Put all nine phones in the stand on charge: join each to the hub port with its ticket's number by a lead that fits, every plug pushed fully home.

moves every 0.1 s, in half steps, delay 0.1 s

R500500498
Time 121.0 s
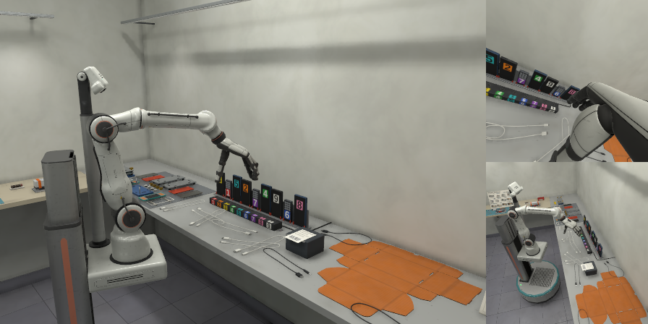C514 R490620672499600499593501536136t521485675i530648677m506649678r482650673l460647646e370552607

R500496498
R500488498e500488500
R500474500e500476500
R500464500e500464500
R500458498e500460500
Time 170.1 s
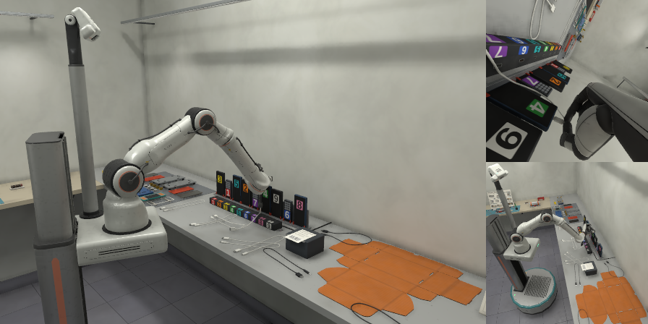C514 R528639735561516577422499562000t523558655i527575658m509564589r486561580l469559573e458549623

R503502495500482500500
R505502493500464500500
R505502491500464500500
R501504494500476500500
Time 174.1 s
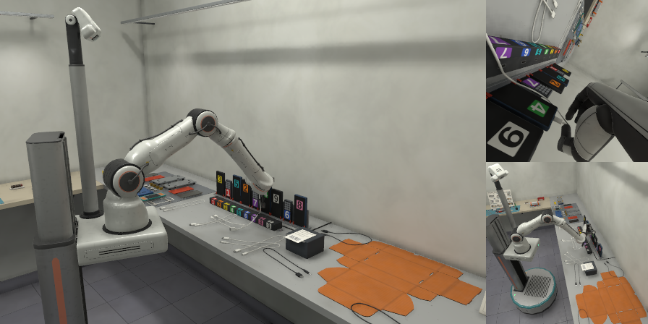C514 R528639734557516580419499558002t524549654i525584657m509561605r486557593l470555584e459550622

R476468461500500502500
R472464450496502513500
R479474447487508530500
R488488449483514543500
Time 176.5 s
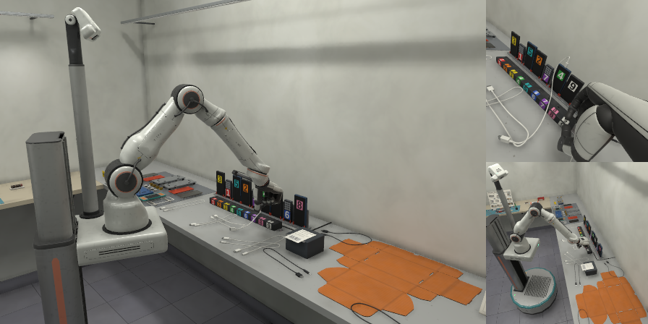C514 R519661674486597518554492584002t524549654i526584657m508562605r486557594l470555584e449526603

R496520460494536523500i499500500m501500500
R497514470495528517500
R499510478496520511500
R498506486497512507500
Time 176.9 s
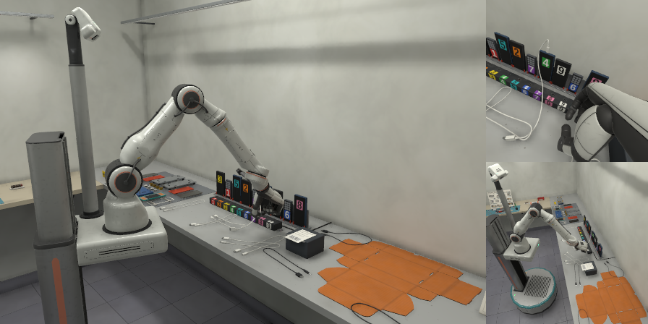C514 R518665666474594520575507566002t524549654i526584657m509562605r486557594l470555584e450526601

hold
hold
R498498498
hold
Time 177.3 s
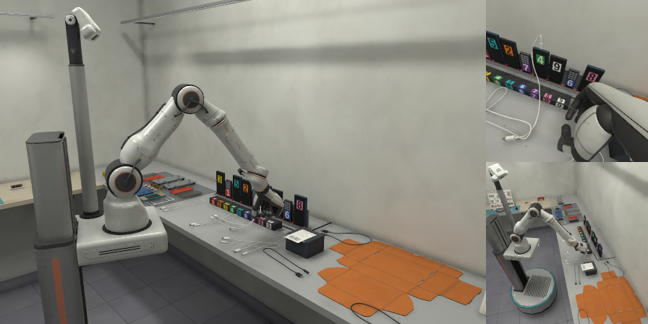C514 R517666665472594520578510561002t524549654i526584657m509562605r486557594l470555584e450526601

B499503500
B496510500
B491521500
B487532500
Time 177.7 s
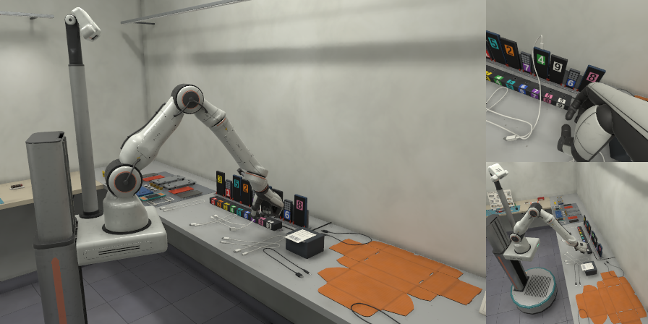C514 R516666666472594520578510562002t524549654i526584657m509562605r486557594l470555584e449526602

B483541500
B480549500
B478555500
B476559500
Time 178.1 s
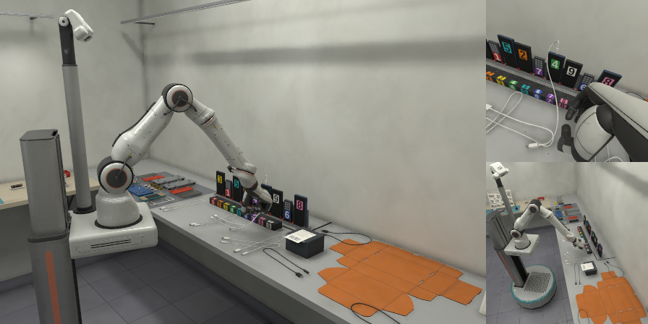C514 R504666679472594520578510562002t524549654i526584657m509562605r486557594l470555584e436526615

B476560500
B476559500
B477557500
B479552500
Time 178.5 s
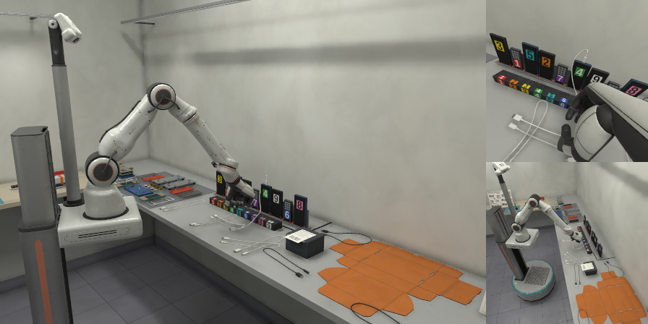C514 R485666700472594520578510562002t524549654i526584657m509562605r486557594l470555584e417526636

B482546500
B485537500
B489528500
B493517500
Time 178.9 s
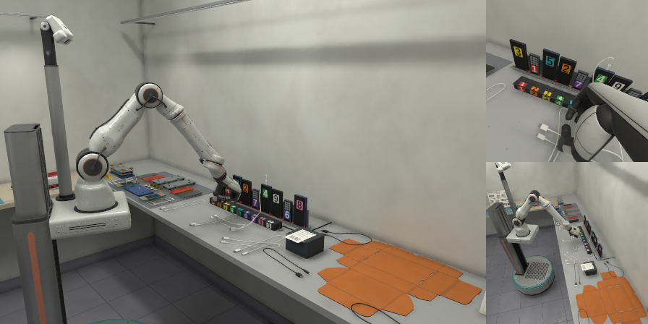C514 R470666717472594520578510562002t524549654i526584657m509562605r486557594l470555584e402526652

hold
hold
hold
hold
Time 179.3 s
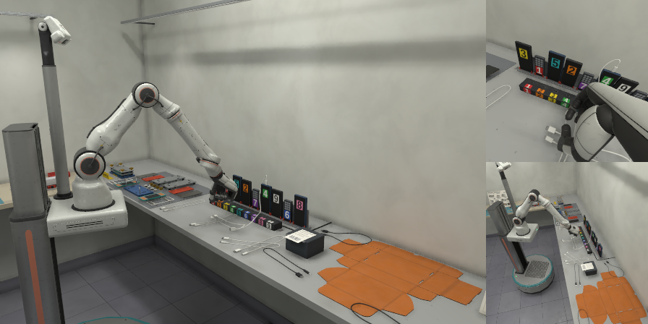C514 R467666720472594520578510561002t524549654i526584657m509562605r486557594l470555584e399526656

hold
hold
hold
R498484498
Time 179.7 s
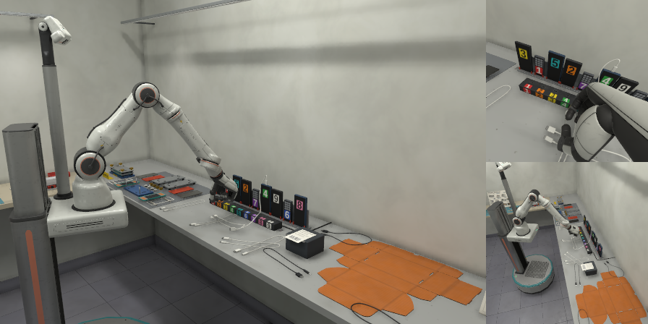C514 R467666720472594520578510562002t524549654i526584657m509562605r486557594l470555584e399526656

R498474498
R498488500
R496516503
R497550505
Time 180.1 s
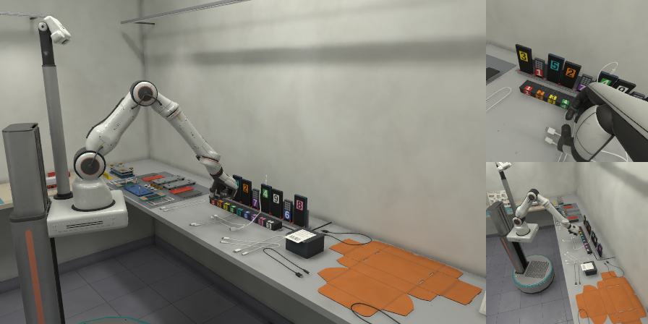C514 R467663720472594520578510561002t524549654i526584657m509562605r486557594l470555584e398524655

R497572505
R496574501
R498558498
R500538498500502498500
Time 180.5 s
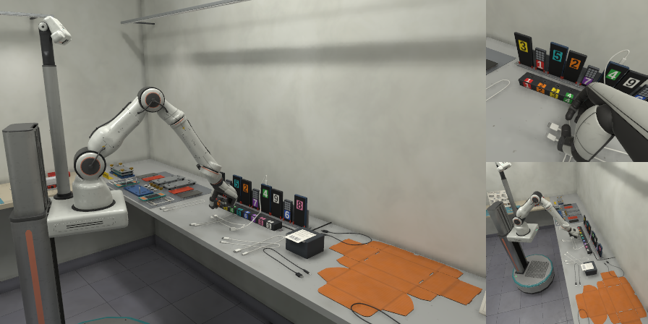C514 R466677721472594520578511562002t524549654i525584657m509562605r486557594l470555584e404531659

R500522498
R500510500
R498504498
R498500498
